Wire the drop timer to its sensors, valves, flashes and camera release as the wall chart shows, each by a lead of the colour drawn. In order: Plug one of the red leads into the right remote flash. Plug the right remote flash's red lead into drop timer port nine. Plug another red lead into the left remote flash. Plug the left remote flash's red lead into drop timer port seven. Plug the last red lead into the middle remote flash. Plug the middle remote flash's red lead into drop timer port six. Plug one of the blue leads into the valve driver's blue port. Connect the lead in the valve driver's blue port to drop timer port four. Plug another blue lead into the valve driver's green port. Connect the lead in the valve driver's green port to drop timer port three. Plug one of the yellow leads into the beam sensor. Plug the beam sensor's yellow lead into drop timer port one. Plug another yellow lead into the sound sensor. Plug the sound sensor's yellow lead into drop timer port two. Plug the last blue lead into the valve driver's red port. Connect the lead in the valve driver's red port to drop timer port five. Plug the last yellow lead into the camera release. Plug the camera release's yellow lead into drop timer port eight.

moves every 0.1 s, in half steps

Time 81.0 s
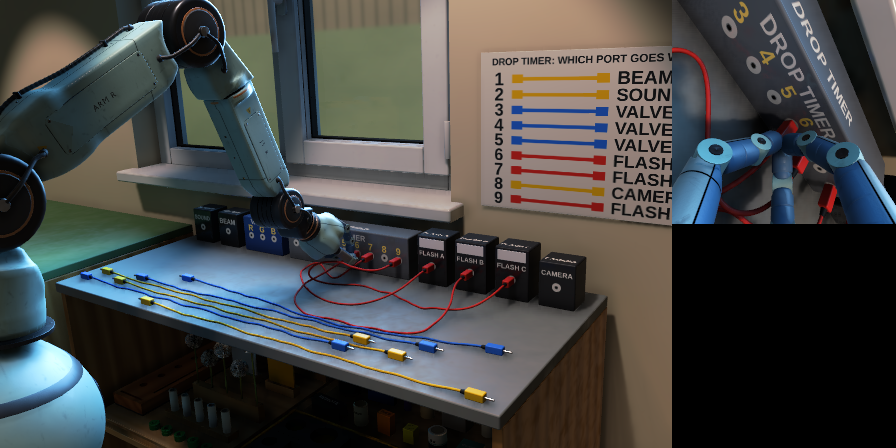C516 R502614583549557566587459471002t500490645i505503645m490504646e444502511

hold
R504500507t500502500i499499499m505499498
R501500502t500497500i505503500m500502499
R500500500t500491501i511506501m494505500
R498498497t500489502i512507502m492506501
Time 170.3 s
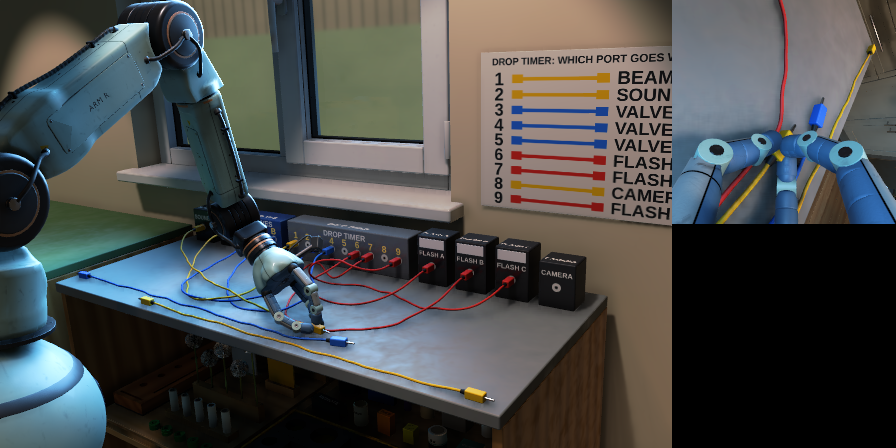C516 R486622516557564449466462414004t500490646i504502642m489510646e434502519

R498478504
R493460512500494500500i489494493m519486487
R487448525500484500500
R483448537497474499500t500514493i491495494m518487488
R480454546497466499500t500513493i492495494m517487488
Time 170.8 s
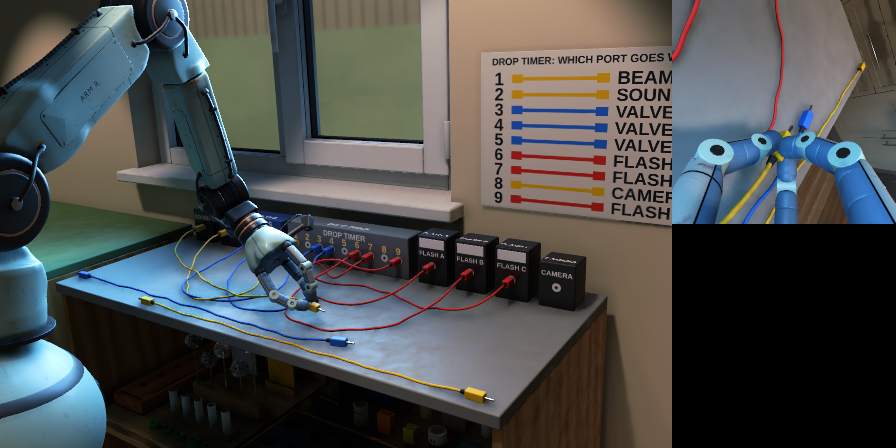C516 R484612521562564455475461411003t500490646i503502642m488510646e428493516

R479462552499462498500m517487489
R476468556500462496500t500512493i493496495m516488489
R477476557500462496500m516488490
R478480562499460498500t500512494i494496496m515488490
R479486563499460498500
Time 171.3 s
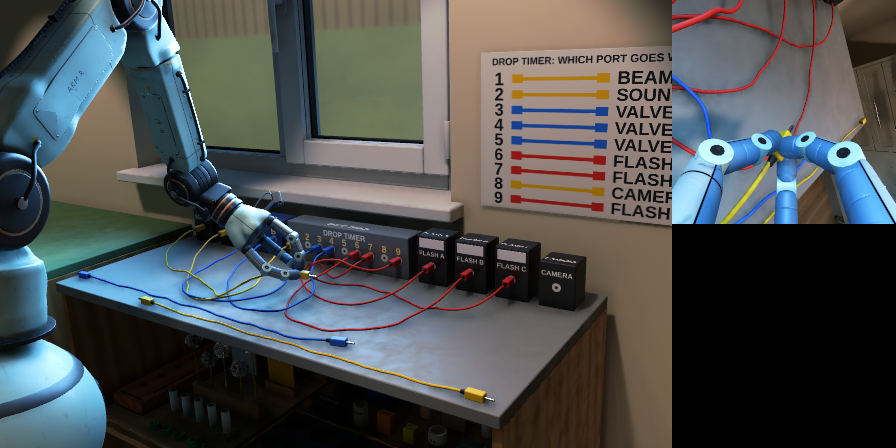C516 R478604537576562479507460408004t500490646i503502642m488510647e420487514

R479490563501462497500
R481492562501462497500
R482496564501462497500t500511494i495497496m514489491
R481498567501460497500
R483500566501460497500i495497497
